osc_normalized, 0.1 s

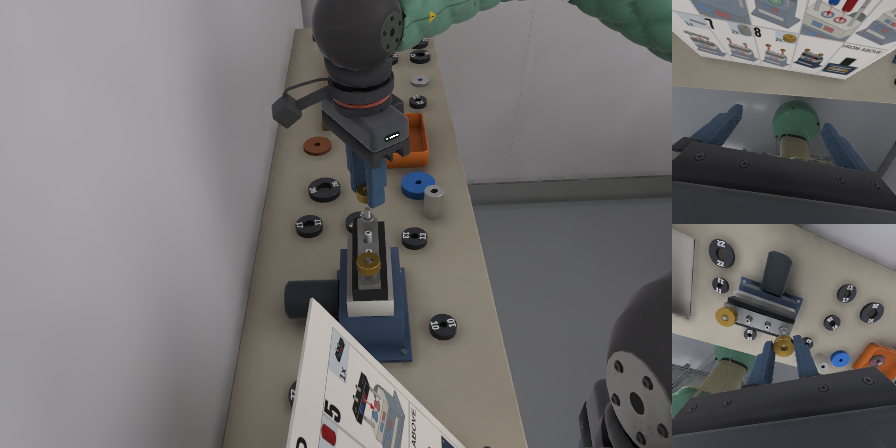R 754 -139 187, -1 0 -100, 65 -76 0, 27. L 554 264 232, 0 0 -100, 0 -100 0, 110. Camera 665 402 633, 18 -72 -67, -98 -17 -8

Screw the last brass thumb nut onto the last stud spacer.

[-0.001, 0.003, -0.018, 0.000, 0.000, 0.000, 0.99, -0.004, -0.002, 0.003, 0.000, 0.000, 0.000, -1.00]
